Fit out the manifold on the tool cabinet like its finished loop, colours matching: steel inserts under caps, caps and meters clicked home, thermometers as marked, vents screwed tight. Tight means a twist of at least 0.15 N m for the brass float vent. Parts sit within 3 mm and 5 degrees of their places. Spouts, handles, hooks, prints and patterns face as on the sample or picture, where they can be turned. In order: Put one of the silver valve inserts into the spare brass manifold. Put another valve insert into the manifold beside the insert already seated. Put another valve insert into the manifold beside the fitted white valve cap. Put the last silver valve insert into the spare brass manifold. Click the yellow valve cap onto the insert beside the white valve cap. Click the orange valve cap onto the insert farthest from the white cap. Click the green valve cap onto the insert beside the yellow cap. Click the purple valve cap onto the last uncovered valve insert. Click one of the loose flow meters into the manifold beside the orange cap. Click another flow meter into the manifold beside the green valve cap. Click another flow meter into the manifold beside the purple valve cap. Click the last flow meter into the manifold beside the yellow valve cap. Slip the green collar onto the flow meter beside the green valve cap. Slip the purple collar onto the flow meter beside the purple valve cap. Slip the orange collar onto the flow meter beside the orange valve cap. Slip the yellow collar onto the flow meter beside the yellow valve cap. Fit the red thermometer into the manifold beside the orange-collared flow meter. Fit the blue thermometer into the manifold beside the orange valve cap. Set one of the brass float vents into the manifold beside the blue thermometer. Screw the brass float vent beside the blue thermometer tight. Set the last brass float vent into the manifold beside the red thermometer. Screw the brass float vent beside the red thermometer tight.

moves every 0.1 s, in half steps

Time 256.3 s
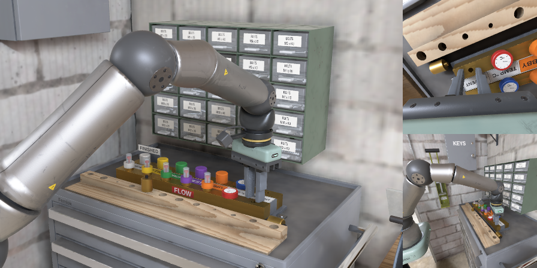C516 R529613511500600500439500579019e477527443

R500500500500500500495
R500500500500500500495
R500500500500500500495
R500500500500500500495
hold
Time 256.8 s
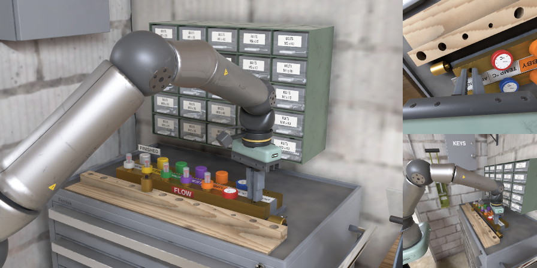C516 R529613511500600500439500579008e477527443

R500500500500500500497
hold
hold
hold
hold
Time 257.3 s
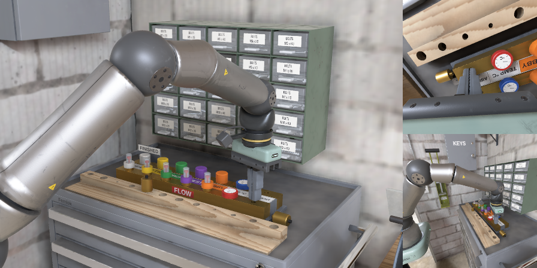C516 R529613511500600500439500579001e477527443

hold
R500500500500546500500
R500500500500592500500
R499500502500606500500
R500500500500608500500
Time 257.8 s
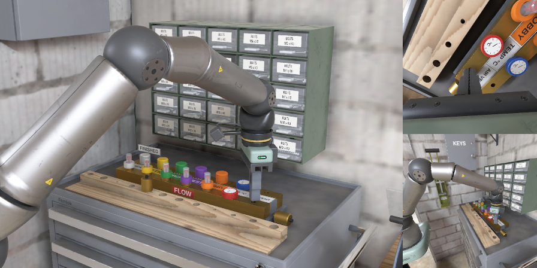C516 R529613511500600500499500600001e474525446

R500500500500608500500
R500500500500608500500
R500500500500608500500
R500500500500608500500
R500500500500608500500
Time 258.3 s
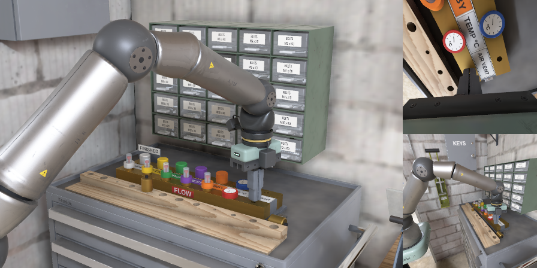C516 R529613511500600500585500552001e469523452

R500500500501608498500
R500500500501608498500
R500500500500608500500
R500500500500608500500
R500500500502608501500
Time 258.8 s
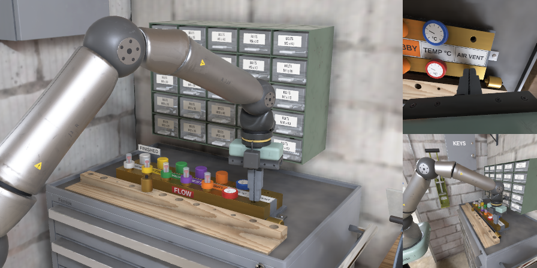C516 R529613511501600500589499454001e464522458

R498500499502608501500
R500502500500608500500
R499500502500608500500
R500500500500608500500
R501500498500608500500
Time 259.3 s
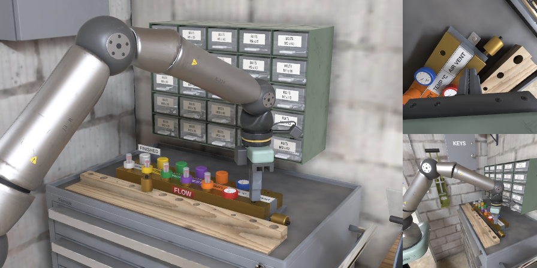C516 R529613511500600500506500400001e459522464

R500500500500608500500
R500500500500608500500
R500500500501608498500
R500500500501608498500
R500500500500608500500
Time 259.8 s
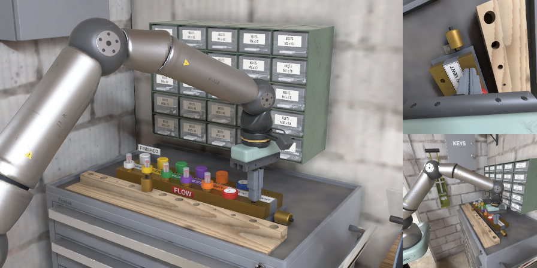C516 R529613511500600500418500443001e455524470

R500502500502608501500
R499502502500608500500
R500500500500608500500
R502500501501600498500
R500500500501562498500
